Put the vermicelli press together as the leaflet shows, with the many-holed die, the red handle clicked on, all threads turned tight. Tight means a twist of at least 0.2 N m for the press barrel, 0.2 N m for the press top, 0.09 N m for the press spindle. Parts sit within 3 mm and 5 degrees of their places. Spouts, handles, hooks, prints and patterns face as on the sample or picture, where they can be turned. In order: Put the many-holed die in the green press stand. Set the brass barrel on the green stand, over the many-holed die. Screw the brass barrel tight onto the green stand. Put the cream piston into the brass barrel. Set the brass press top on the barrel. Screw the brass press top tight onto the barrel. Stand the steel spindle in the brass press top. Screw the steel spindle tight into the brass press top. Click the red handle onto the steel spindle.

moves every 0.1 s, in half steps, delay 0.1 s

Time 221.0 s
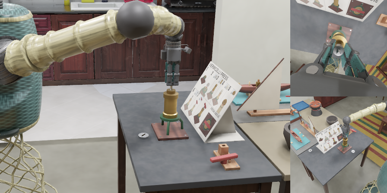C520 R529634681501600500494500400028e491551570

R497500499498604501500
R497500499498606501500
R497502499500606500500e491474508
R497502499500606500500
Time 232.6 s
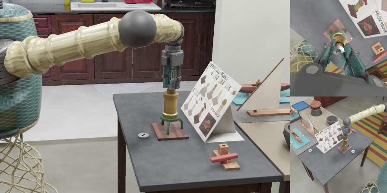C520 R528639681500600500551500414028e493557569

R500500500500602500500
R500500500500602500500
R500500500498602501500
R500500500500602500500
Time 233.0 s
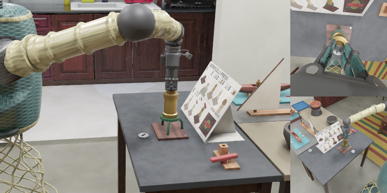C520 R528639681500600500477500403028e492552571

R499500498500602500500e493480507
R499500498498602501500
R499500498498594501500
R499500498498572501500
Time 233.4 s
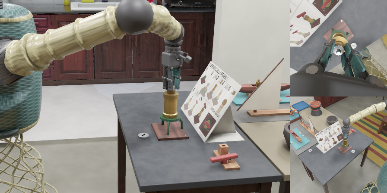C520 R528640681500600500418500443029e490547573

R499500498498552501500
R499500498500526500500
R499500498500512500500
hold
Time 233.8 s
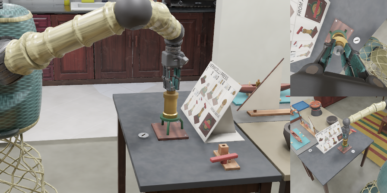C520 R528640681500600500408500462028e489545574

hold
R499500498500504500517
hold
hold
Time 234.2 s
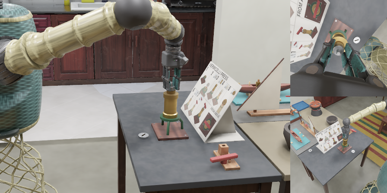C520 R528640681500600500407500463046e489545573

hold
hold
R498496501
R498490501500498500500
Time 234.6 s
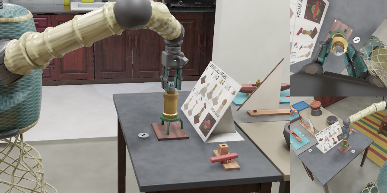C520 R528639681500600500407500463045e489545573

R498482501500490500500
R500472500500480500500e498500494
R501456502500472500500e496496491
R507452493500466500500e494496487
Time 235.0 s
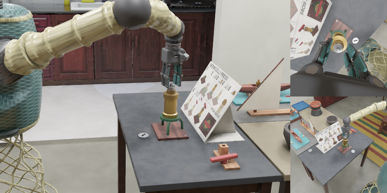C520 R528633681500600500413500451045e488545572

R524468467500464500500e493508471
R541490442500466500500e493522457
R554512426500466500500e493532450
R559524423500464500500e494538451
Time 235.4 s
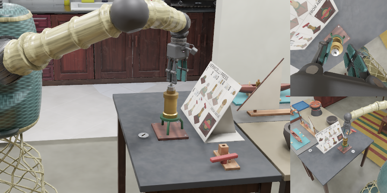C520 R537630670500600500429500430045e487548563

R557530424499464498500e495538456
R557534424499466498500e496540457
R557536424499466498500
R557540424500466500500
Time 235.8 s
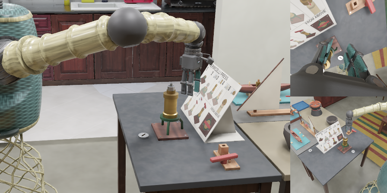C520 R549637653500600500450500413045e486557553

R557542426500464500500
R553544429499464498500
R552546430499464498500
R553548429499466498500
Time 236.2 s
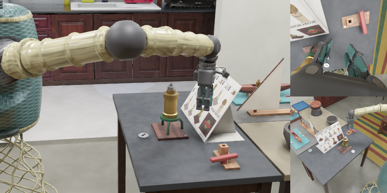C520 R562647636500600500476500403045e485565547

R553552431499466498500
R550556434500464500500
R547560437500464500500
R545564441501466497500
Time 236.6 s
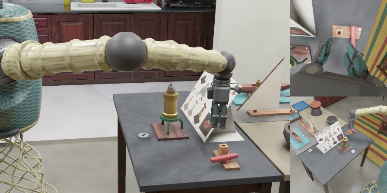C520 R573660621499600500502500400045e486573545

R536562450501466497500
R528556460499466498500
R520546472499468498500
R513536484499472498500
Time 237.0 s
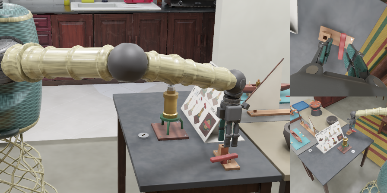C520 R580673612500600500528500404045e487580545

R506524491499478498500
R502514496500486500500
R500506500500494500500
hold
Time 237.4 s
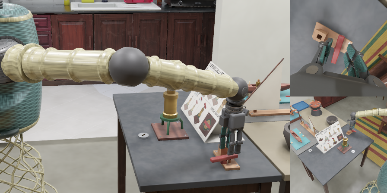C520 R581677610500600500539500408045e487582545

hold
hold
R500500500
hold
R500500500
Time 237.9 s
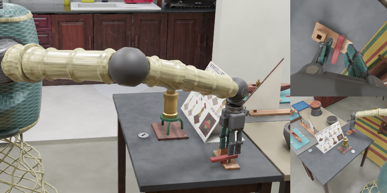C520 R581677610500600500539500408045e487582545

hold
hold
R489506498
R478514493
R477520491e488514479
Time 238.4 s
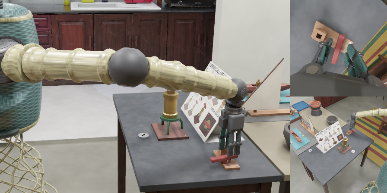C520 R579678609500600500539500408045e486582543

R483524492
R489524498500498500500
R496516501
R498508501
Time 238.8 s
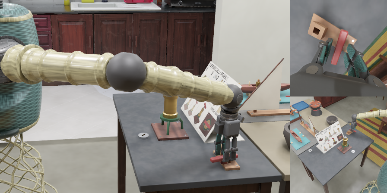C520 R577683608500600500539500408045e486585541

R500502500
R500500500
R500498500500500500460
R498498501500500500460
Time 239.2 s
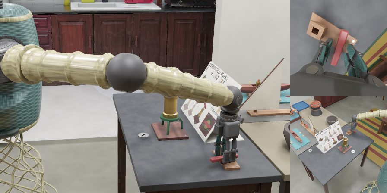C520 R577684608500600500539500408044e486585541

R498498501500500500460
R500498500500500500474
R500500500
hold
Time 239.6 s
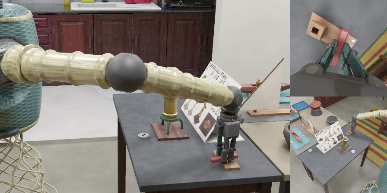C520 R577684608500600500539500408020e486585541

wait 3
R499498503
hold
hold
R498498501
hold
R498496501
R498490501
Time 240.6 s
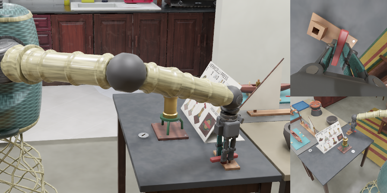C520 R577684608500600500539500408020e486585541

R498482501
R500468500
R498454501
R494436506500492500500
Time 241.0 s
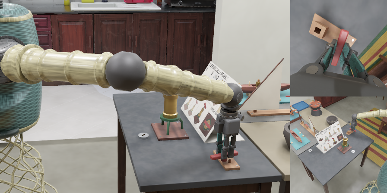C520 R577679608500600500539500408020e485582540

R492420513500484500500
R485410524500478500500
R477408537500472500500
R468414550498470501500
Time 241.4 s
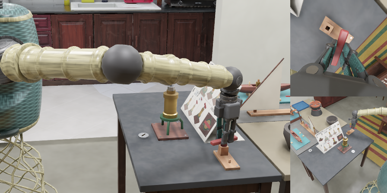C520 R574661612501600500551500414020e482575539

R464422555498470501500
R460428563498470501500
R456434568501470502500
R454440571501470502500e502478513
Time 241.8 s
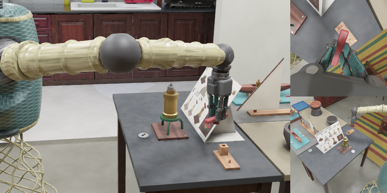C520 R566644624501600500570499428020e482568541

R450448574501470502500e509484521
R450452576500470500500
R448456578500470500500
R448462580501470502500
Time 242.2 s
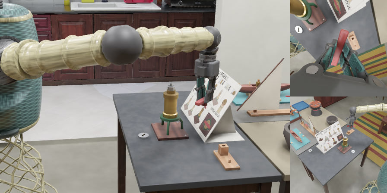C520 R555633640501600500584499446020e483563546

R446468581501472502500
R445472584500472500500
R445476584500470500500
R448484580501470502500
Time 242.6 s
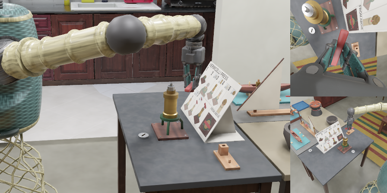C520 R544627659501600500594499466020e486557555

R452490573501470502500
R457496562500470500500e517498537
R463500553500470500500
R473504542501470502500
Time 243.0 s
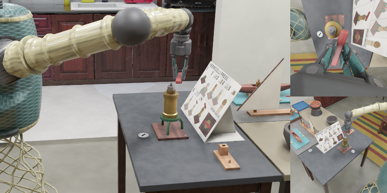C520 R533625674500600500599499489020e490556563

R479504533501470502500
R484504523500472500500
R489502517500476500500
R493502512500482500500
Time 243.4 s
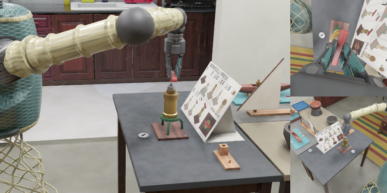C520 R529626680500600500599500511020e492556567

R496500508500488500500
R498500504502494499500
hold
hold
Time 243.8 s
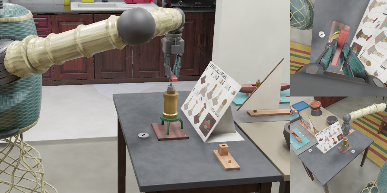C520 R529626681500600500598500519020e492557567

hold
R498498501
hold
hold
R498502501498498501500
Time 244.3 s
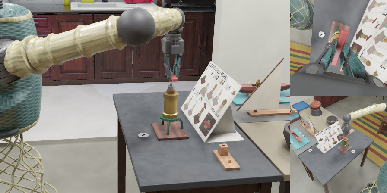C520 R528626681500600501598500519020e492557567

R498506501
R498510501500500500500
R498512501
R498514501
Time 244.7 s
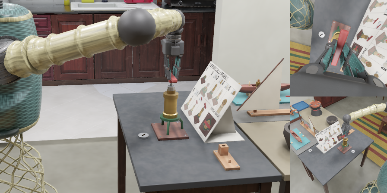C520 R528628681500600500598500519020e492557568

R498516501
R498516501
R500516500
R500512500
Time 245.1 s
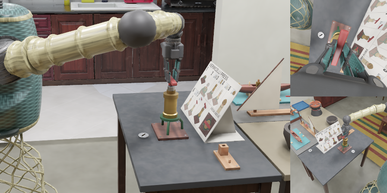C520 R528632682500600500598500519020e493559568

R500506500
R500506500
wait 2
R498510501
R498514501
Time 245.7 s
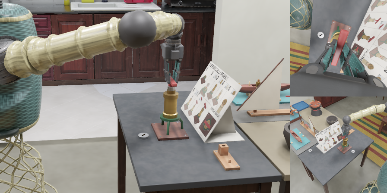C520 R528632682500600500598500519020e493559568

R498522501
R499528498
R499534498
R499540498
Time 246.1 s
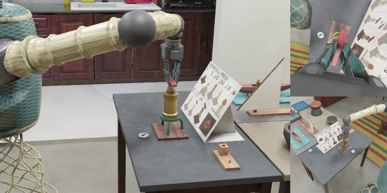C520 R528632682501600500598500519020e493559568

R499542498
R499544498
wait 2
R499532498
R499520498
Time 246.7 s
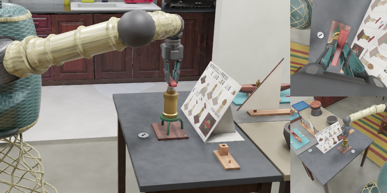C520 R528632682501600500598499519020e493559568

R499510498
R497502499
R497496499
R498494501
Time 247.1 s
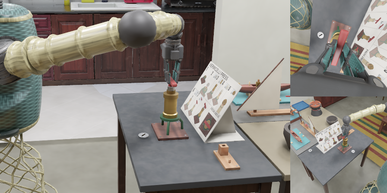C520 R528632682501600500598499519020e493558568

hold
hold
R497496499500504500500
R497498499500506500500
R499498498501506502500
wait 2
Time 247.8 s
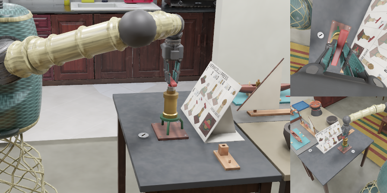C520 R528632682500600500598500519020e493558568

R497498499501506502517
hold
hold
R501500502500502500500
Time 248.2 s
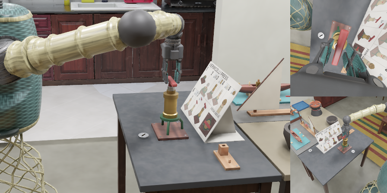C520 R528632682500600500599500517038e493558568

R501492502500502500540
R500478500500500500540
R497464499499500496540e494490494
R496456501500500486539
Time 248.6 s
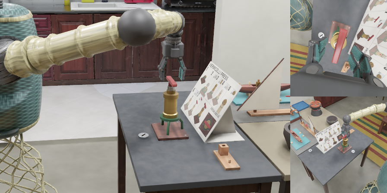C520 R528627681501600500599499516077e492557567

R491446497499500477500
R480436492499500469500
R467434486498500465500
R455442479498500465500
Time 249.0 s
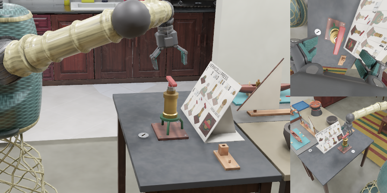C520 R524615680523597500596477516112e486548563

R447456475500500467500
R441470472498500468500e468476463
R441484472498500472500
R451500477498500482500
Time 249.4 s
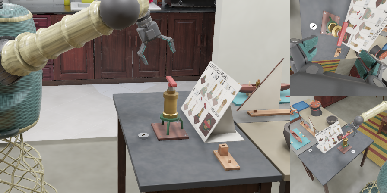C520 R511607674546589499588455516112e479542555

R466510484499500491500
R481510493
R492506498
R497502499
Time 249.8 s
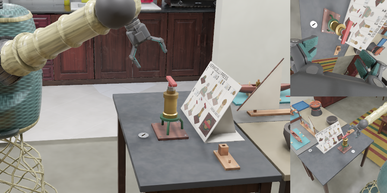C520 R506609671550587499586451517112e477541553

hold
hold
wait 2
R498500501499500498500
hold
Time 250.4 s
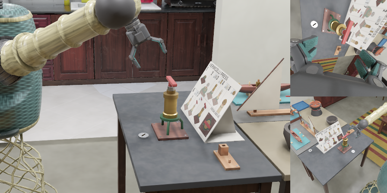C520 R506609671550587499586451517112e477541553

hold
hold
hold
hold
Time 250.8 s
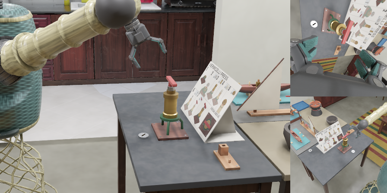C520 R506609671550586499585451517112e477541553

hold
hold
hold
hold
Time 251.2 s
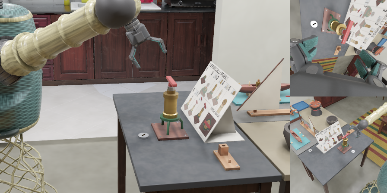C520 R506609671550586499585451517112e477541553

done
